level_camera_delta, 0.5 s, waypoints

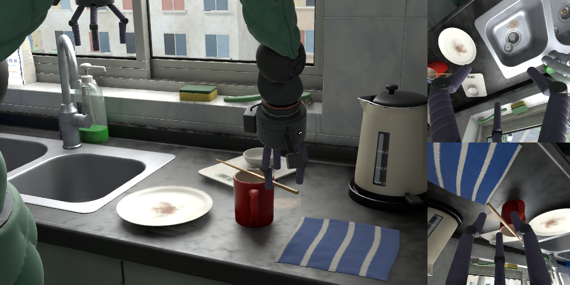R 109 380 962, 5 93 35, -77 26 -58, 51. L -258 181 1259, 0 100 0, -91 0 42, 102. Camera 505, -1 31 95, 100 4 0

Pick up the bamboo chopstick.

R506524502500500500481 L499500500
